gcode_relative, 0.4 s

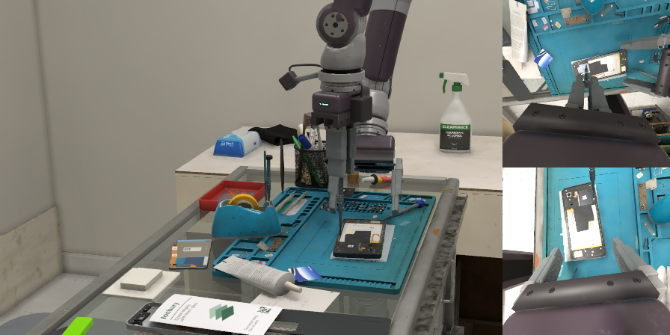R 403 71 41, -8 60 -80, 99 13 0, 94. L 416 182 139, 1 0 -100, -31 -95 -1, 14. Base. Camera 122 1414 486, 33 -91 -26, -94 -33 -3

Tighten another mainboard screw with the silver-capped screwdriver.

T1 G91 G1 X-0.1 Y2.2 Z-12.2
T2 G91 G1 X0.0 Y0.0 Z0.0 A0.0 B0.0 C0.0 S0.0
